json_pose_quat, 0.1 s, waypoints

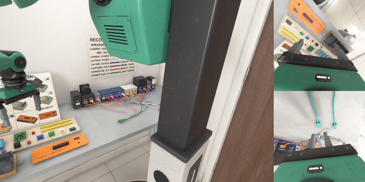R 293 -500 70, 30 40 -87, -80 60 0, 30. L 368 341 212, 0 0 -100, -41 91 0, 110. Base. Camera -291 397 548, 64 -66 -39, -70 -71 5
{"right": {"position": [0.293, -0.500, 0.070], "rotation": [0.230, -0.435, 0.863, 0.116], "gripper": 0.030}, "left": {"position": [0.368, 0.341, 0.212], "rotation": [0.001, -0.208, 0.978, 0.002], "gripper": 0.110}, "base": [0.000, 0.000, 0.000]}

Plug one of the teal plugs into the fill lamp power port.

{"right": {"position": [0.293, -0.499, 0.041], "rotation": [0.231, -0.434, 0.863, 0.116]}, "left": {"rotation": [0.000, -0.203, 0.979, -0.001]}, "base": [0.001, 0.000, 0.000]}
